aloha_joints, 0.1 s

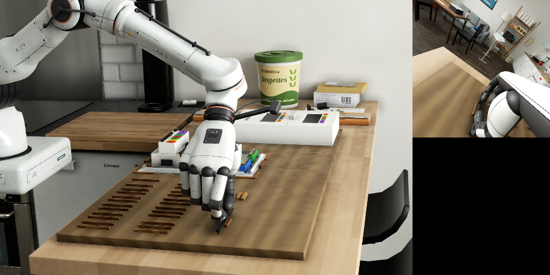R joints 14 49 68 -62 72 79, 736 -294 34, 1 0 -100, -4 -100 0, 13, tips 25 42 155, 25 91 156, 9 61 105, -14 57 93, -30 55 84. Torso joints 582. Base. Camera 1034 -1577 544, -24 94 -25, 97 24 -4
[0.239, 0.853, 1.195, -1.083, 1.256, 1.382, 0.09, 0.025, 0.042, 0.155, 0.025, 0.091, 0.156, 0.009, 0.061, 0.105, -0.014, 0.057, 0.093, -0.030, 0.055, 0.084, 0.582, 0.000, 0.000, 0.000]

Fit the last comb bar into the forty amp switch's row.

[0.239, 0.868, 1.200, -1.086, 1.236, 1.408, 0.09, 0.025, 0.043, 0.155, 0.025, 0.090, 0.156, 0.009, 0.062, 0.105, -0.014, 0.057, 0.093, -0.030, 0.055, 0.084, 0.582, 0.000, 0.000, 0.000]
